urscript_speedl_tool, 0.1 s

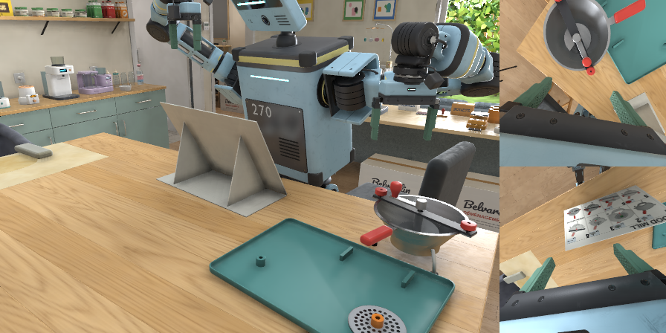R -198 56 1227, 0 100 0, 70 0 -72, 110. L 348 233 846, 0 100 1, -100 0 3, 110. Base. Camera 498, 0 35 94, 100 0 0

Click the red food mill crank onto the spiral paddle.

halt
